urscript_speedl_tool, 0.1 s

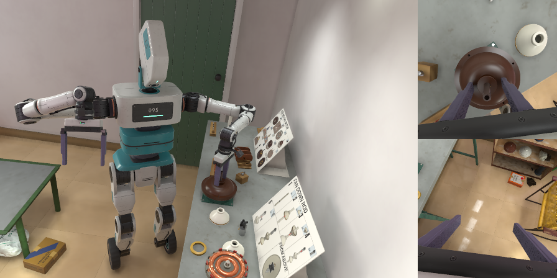R -403 704 995, 6 91 -41, -100 3 -8, 128. L 164 928 1272, 0 100 0, -51 0 -86, 68. Base. Camera 1024, 5 48 87, 99 -11 0

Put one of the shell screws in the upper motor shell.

speedl(in_tool([0.000, 0.000, 0.000, 0.00, 0.00, 0.00]), a=5) # right
rq_move(0) # right
speedl(in_tool([0.001, 0.001, -0.051, 0.00, 0.00, 0.00]), a=5) # left
rq_move(120) # left
set_base([0.000, 0.000, 0.00])
